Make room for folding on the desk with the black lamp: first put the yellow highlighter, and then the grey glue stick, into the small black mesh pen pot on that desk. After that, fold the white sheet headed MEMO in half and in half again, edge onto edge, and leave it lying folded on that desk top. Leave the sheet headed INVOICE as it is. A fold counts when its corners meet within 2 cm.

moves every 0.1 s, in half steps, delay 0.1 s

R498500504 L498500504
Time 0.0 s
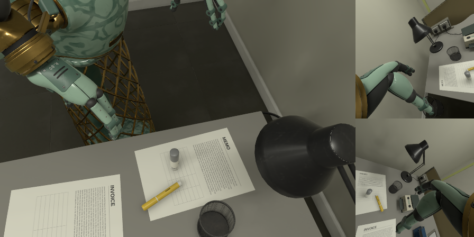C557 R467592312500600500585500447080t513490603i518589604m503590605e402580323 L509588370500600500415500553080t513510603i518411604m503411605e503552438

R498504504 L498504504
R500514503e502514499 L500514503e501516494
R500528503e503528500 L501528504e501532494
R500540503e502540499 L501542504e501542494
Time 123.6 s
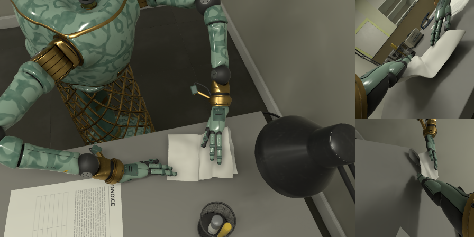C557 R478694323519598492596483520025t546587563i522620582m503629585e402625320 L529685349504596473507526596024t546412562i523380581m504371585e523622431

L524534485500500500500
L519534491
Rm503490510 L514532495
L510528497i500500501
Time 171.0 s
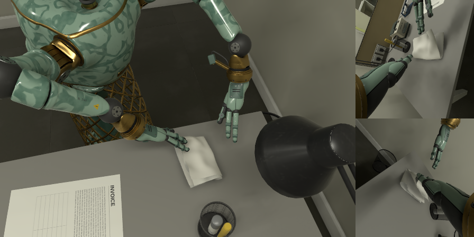C557 R486671336496598482599506510022t547587563i522620581m504624591e424592330 L542665362524597509518486597025t547413562i522380581m504371586e507599420

R493556510499500498500m500503496e512560466 L468544459500504500500
R490552510e510554473 L468540459499504498500
R488546511m500499500 L475530469
R493540510m500503497 L484516485498502501500
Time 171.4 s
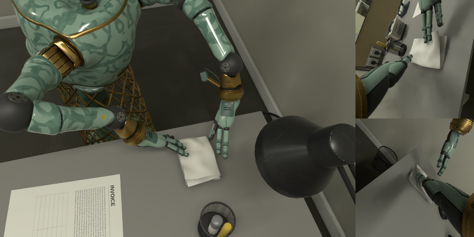C557 R485683338497598481600505508023t547587563i522620581m504626589e426605322 L536673353524597509521485597025t547413562i522380581m504371586e505606413

R496534508 L493506498
R498522504m500504495
Rm501500499
Ri501499502
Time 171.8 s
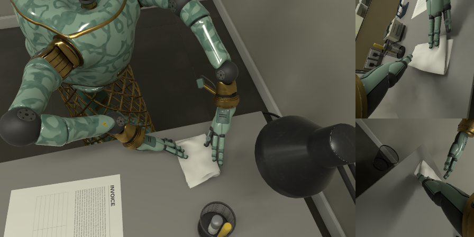C557 R485690339498598481600504508026t547587563i522621580m502630584e427611320 L534676351524597509522486597025t547413562i522380581m504371586e504608411

Rm502499500
Rm502499500
Ri501498503m502498500
hold
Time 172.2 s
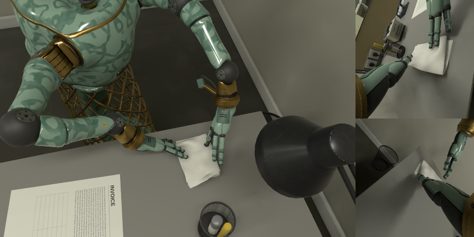C557 R485690339499598481600503508026t547587563i522622580m503630584e426612320 L534676351524597509522486597025t547413562i522380581m504371586e504609411

hold
Ri500497504
Rm502497502
Ri500496504 L498504501
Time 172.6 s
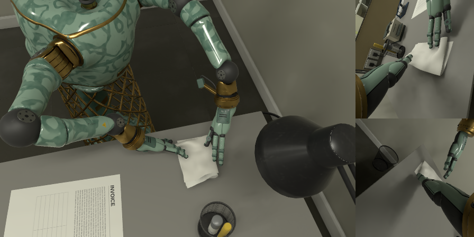C557 R485690339499598481600503508026t547587563i523622580m504630583e427612320 L534676351524597509522486597025t547413562i522380581m504371586e504609411

Rm501497504 L496516491
L493530483
Rm501497505 L496542488
Ri501496504 L500544497
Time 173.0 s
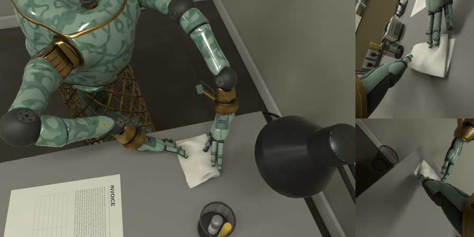C557 R485690339499598481600503508025t547587563i522621580m504629583e427612320 L534680348524597509522486597025t547413562i522380581m504371586e504613409

Rm501496506 L502540503
R498506504m500496506 L501536504i500500501
Rm501497505 L499536506m500501501
Rm501496505 L499532506502500499500
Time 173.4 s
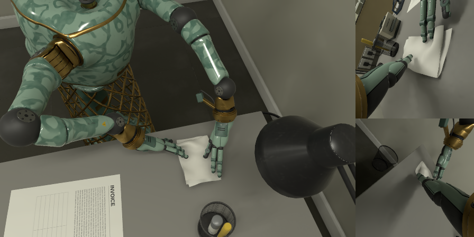C557 R485690339499598481600503508025t547587563i522620581m503630585e427612320 L534688347524597507522488597027t547413562i521377579m503369582e505620408

Ri501497503 L498526507m501504506
Rm503497503 Li503505506m502506508
Rm503496505 L498518504i503506508m502508510
Ri502498503 L498510504i503508509m502509511
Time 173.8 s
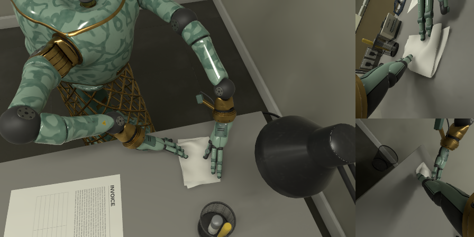C557 R485690339499598481600503508025t547587563i522620582m502630585e427612320 L534690347524597504522491597029t547413562i521375575m503366579e506623409

Rm504495505 L498488507i503509510m502510512
L495466511i503509510m502510512
L493452528m502508508
L489454545m500501500
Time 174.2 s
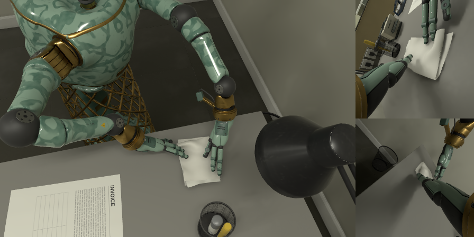C557 R485690338500598482600502509025t547587563i524621581m504630584e426612319 L534685348524597507522488597021t547413562i524383585m505375591e506619409

Ri499497503m502494506 L488484548i499498498m499496496
R495506504 L494518539i499496495m499494494
Ri499498503 L499536523i499495495
L500542510i499497497
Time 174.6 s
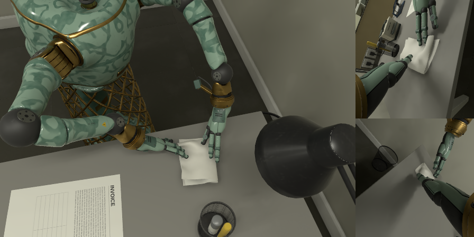C557 R485690339499598481600502508025t547587563i523620582m503629585e427612319 L533684356524597508521487597023t547413562i523382583m504372587e507608414

L500540503
Ri499499501m503494506 L498534501
L500528503
Ri499499500 Li502505506m501505507
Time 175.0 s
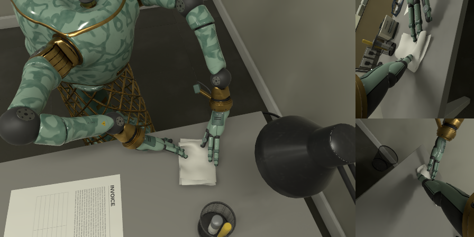C557 R485690339499598481600502508025t547587563i523620582m503629585e427612319 L533689357524597505522490597029t547413562i521375576m503366580e509612414

Ri499499500 Li502506508m501504506
R499508498i499499500 L500512503i502507509m502507509
Ri499499500m505495506 L500488503i502508510m501508510
Ri499499500 L499464508i503509511m502509510
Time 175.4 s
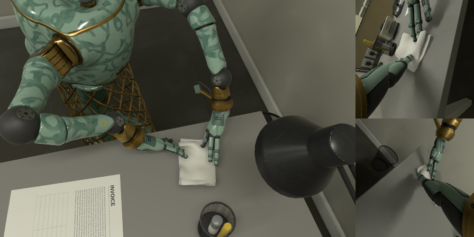C557 R485690339499598481600502508024t547587563i523620582m503628585e427612320 L533689356523597504522491597028t547413562i521376577m503367581e510613415

Ri499499499 L493450525i502507508m502507507
R494506502i499499499 L488454541i501503502m501502501
Ri499500498 L489486545i499497497m499497497
Ri499501497 L493520538i499495495m499496496
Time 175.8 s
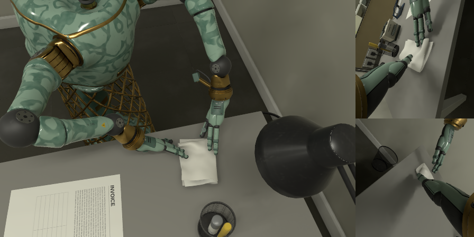C557 R485690339500598481600502509025t547587563i523620582m504629585e426612319 L532681362524597508522487597020t547413562i524384587m505375590e508603418

Ri499501496 L498538521i499496496m499497497
R497506502i499502494 L501542509i500498498m500498498
Ri499503493 L502538503i500498498m500499499
Ri500500497 L500534503
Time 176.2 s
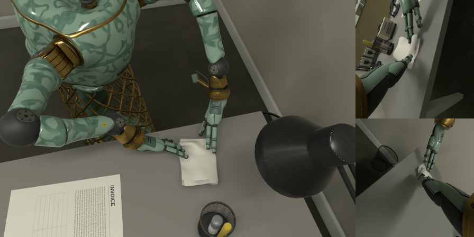C557 R485690339499598481600502508026t547587563i522622578m504630585e426612319 L532688365524597508521487597026t547413562i522378580m503370584e511605420

Ri501499502m503493507 L498528504i502501501
Ri501498505 Lm502505507
Li504504505m503507508
Ri500498504 L498510501i505505506m503508510
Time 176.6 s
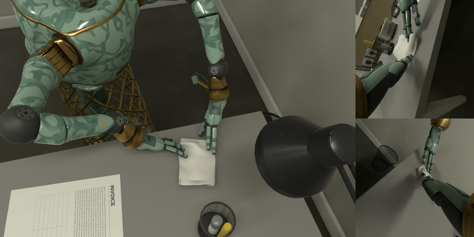C557 R485690339499598481600503508025t547587563i523622579m504629586e427612320 L532690366524597504521491597029t547413562i520375575m502366579e514608421

Ri500499502 L498488501i505506506m503509510
L498466507i505506506m503509510
Ri500499501m502493507 L489452523i504504502
R495506504 L480456537i501501499
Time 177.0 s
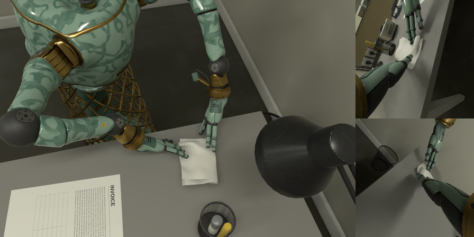C557 R485690338499598481600502508025t547587563i523621581m506630584e426612320 L531685366524597507522488597022t547413562i524382585m505375589e512604421

Rm500492508 L482486540i498498497m499497497
L489518533m499495496
L497538520m499496496
Ri500500501m501492509 L501544509
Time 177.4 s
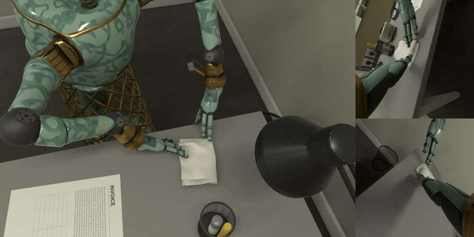C557 R485690339499598481600502508025t547587563i522620581m504629585e426612319 L529684373524597508522487597024t547413562i523380582m504372587e511598426

L502540503
R497506502 L500532503
Ri501500500m501492508 L498528501
Ri501501499 Lm503505507
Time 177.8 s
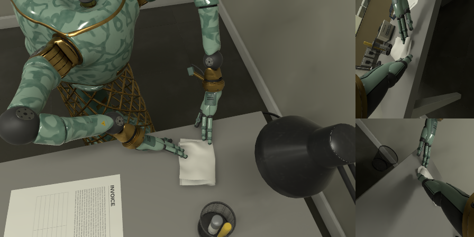C557 R485690339499598481600502508025t547587563i522621582m503629586e426612319 L529689374524597505521490597029t547413562i520376577m501367580e515603427

Rm503493507 Li503505506m504507509
L498512501i504506508m504508510
Rm504493507 L498492501m505509510
Ri500500499m504493507 L500470500i504507508m505510511
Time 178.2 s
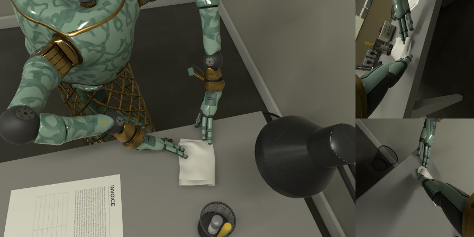C557 R485690339499598481600502508025t547587563i523622580m503628586e427612320 L529689374524597504521491597028t547413562i521377578m502368581e516604428

L503448498i503505506m504508509
R495506504 L508430494i500500499
L519426486i498497497m499498498
L528432477m497495495
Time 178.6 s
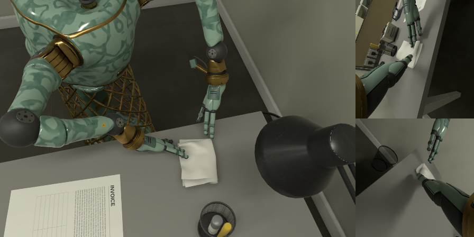C557 R485690339500598481600502508025t547587563i523621582m504629585e426612319 L531677372524597508522487597021t547413562i524382584m506377591e510596427

L525448477i499498498
L517466485
Ri500501497m503492508 L508484494m500499499
Ri500501497
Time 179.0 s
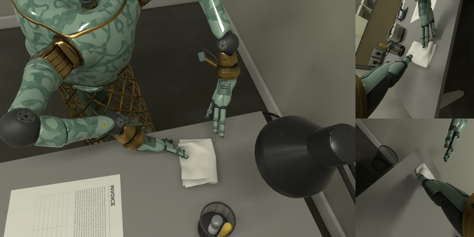C557 R485690339499598481600502508025t547587563i522621582m503629585e426612319 L535667367524597509522486597024t547413562i523380582m504372586e507594425

Ri500501497 L500500503
Ri501501496
hold
Ri501501497e503510498
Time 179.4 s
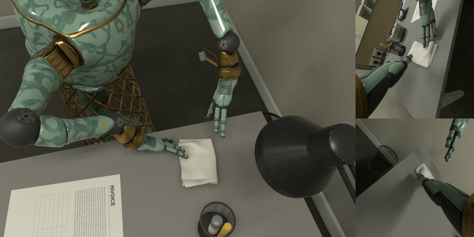C557 R485690339499598481600502508025t547587563i522621580m503629585e426612319 L536667367524597509522486597025t547413562i523380582m504371586e507594425

Ri500499501e492524493
Ri500500501m503491509e490530493
Ri499500502e491532494
R497502502i500499502e492526496
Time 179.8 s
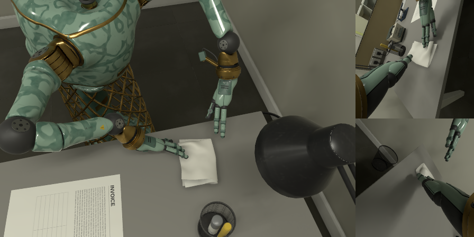C557 R485690339499598481600502508025t547587563i523621579m504629585e423617318 L536667367524597509522486597025t547413562i523380582m504371586e507594425

R497488502e494506499
R496472505i500499501
R498460504
R498456504m499502498
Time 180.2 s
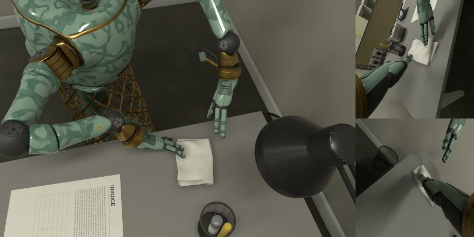C557 R485686339498598481600504508021t547587563i523620581m506621593e420619318 L536667367524597509522486597025t547413562i523380582m504371586e507594425

R494456502m498507493
R485456496
R465452486m498505495
R448446476
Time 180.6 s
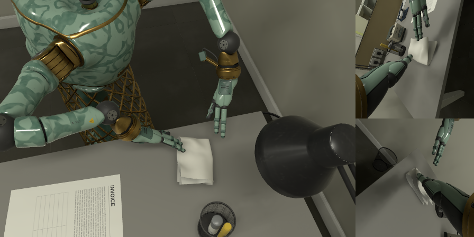C557 R482676337497598481600505508024t547587563i523621581m504627587e415615319 L536667367524597508522486597025t547413562i523380582m504371586e507594426

R437444474
R437448474 L498500504
R449462481
R466474488
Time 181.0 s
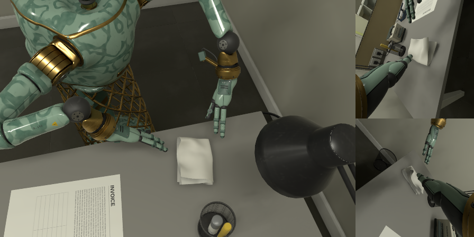C557 R469664332498598482600504509025t547587563i523621581m503629586e396626323 L535667367524597508522486597025t547413562i523380582m504371586e507594426

R484488495
R494496499
hold
hold
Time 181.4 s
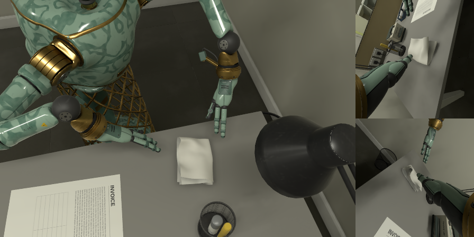C557 R466662330497598481600505509025t547587563i523621581m503629586e393631325 L536667367524597509522486597025t547413562i523380582m504371586e507594426

hold
R502502503
R518508504500504500500
R539516506500510500500
R562524507500514500500
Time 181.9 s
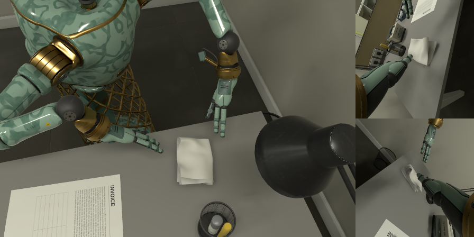C557 R469663330496598481600505506025t547587563i523621581m503629586e394629324 L536667367524597509522486597025t547413562i523380582m504371586e507594426

R576532509500518500500e592422480
R573538511500516500500
R561540512500512497500 L498502504498500501500
R537546510499508496500 L491518509494504505500
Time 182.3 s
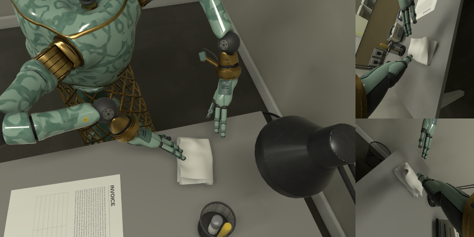C557 R484671332493598482600507494025t547587563i523621581m503629586e412613320 L536667367524597509522486597025t547413562i523380582m504371586e507594426

R516552508 L483540515487508509500
R503552508 L476558518484508512500
R500550507 L473566520485508511500
R500546507500500500500 L477562517492506506500
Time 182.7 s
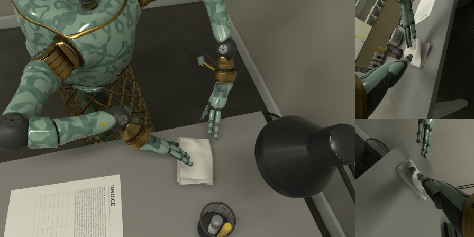C557 R488682333494598482600505492025t547587563i523621581m503629586e422615319 L532677370518598498527497596025t547413562i523380582m504371586e514598431

R498540507 L487554509
R496534505 L495548504
R498526504 L501542502
R498514504 L502536503
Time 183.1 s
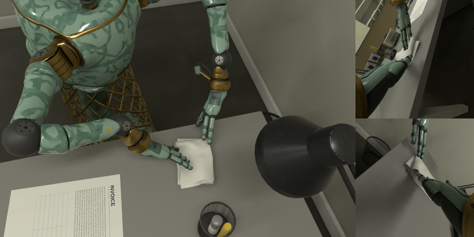C557 R488690334494598482600504492026t547587563i522622580m503631583e425619318 L530689371516599496529499596025t547413562i523380582m504371586e520607433

R498510501m502497504 L502532503
Ri501497503m503496505 L501524502m501501501
Ri502497504m503495505 L500514500m501504505
Ri502496504m504495505 L499492498i501505506m502506506
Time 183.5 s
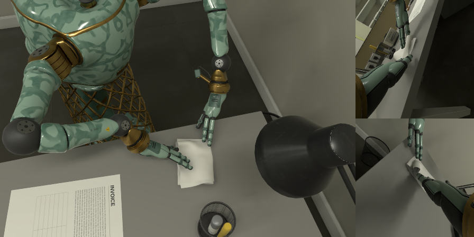C557 R488690334496598482600503491027t547587563i521622579m501631583e425620318 L530692372515599493529503596029t547413562i522376577m503367580e522613434

Rt499500500i502496504m504495506 L499468496506500498500i501506507m502506507
Ri502496505m504494506 L498456484m502505506
Rm503494507 L496456471i500501500m500502502
Ri501496506m503493508 L497482465i500499498m499499499
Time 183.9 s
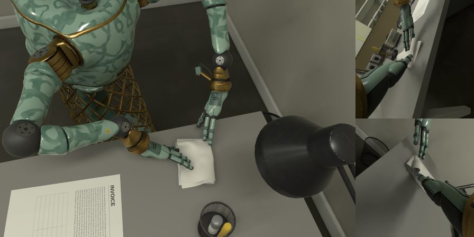C557 R488690334497598482600502492026t546587563i523622579m503631583e425620318 L530685369516599495529500596023t547413562i522382583m504373588e520608432

Rt501500500i500495506 L500512466i500498498
Rm503493508 L503532480
L506538495m500499499
Rm503493508 L504536502
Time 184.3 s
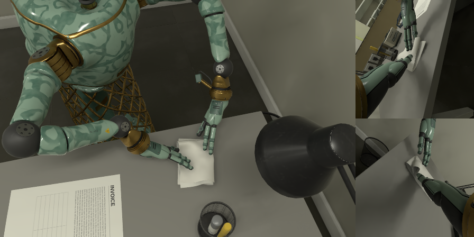C557 R488690334497598482600501492026t547587563i523622580m503630584e425620318 L530689362516599496529500596024t547413562i523380581m504372586e517610426

Ri500495505m503492508 L501530504
Ri500495505 L498522504
Ri500495505m504493507 L498512501i501503504m502504505
Rm505493507 L500490500i501505506m502505507
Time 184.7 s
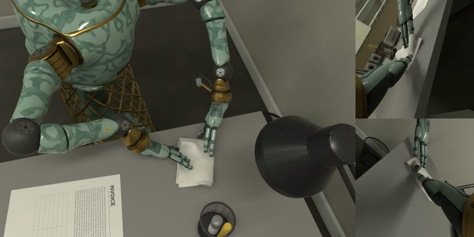C557 R488690334497598482600501492025t547587563i523620581m502629585e425620318 L531692363516598492528503596028t547413562i521376577m502367581e519615427

L499468498i502506507m502506508
R496510501i499495504 L495456484i501505506m502505506
L495458469i500501502m500501501
L497484462i500499499m500499498e475502459
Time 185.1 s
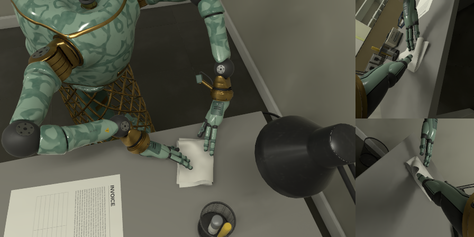C557 R488690334498598482600501492024t547587563i523620582m503629585e424620318 L530685360516599495529500596022t547413562i523382584m504373589e517611425

R494510502i499496505 L498512464i500498498m499498497
Ri499495505 L501530477i500500499
Ri498496505m505493508 L504538495i499500500
Ri498497504 L504538502i499500500
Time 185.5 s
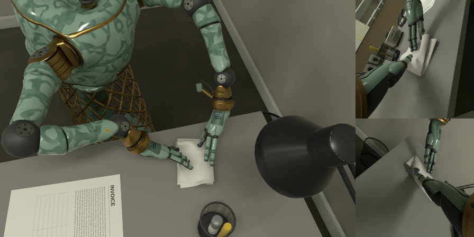C557 R488690334498598482600501492025t547587563i523620582m503629585e425620318 L530688353516599496529500596024t547413562i523381584m504372586e513614418

L502532503
L501524504i500500499
L500516503m501502503
L500492500i502503502m501504505
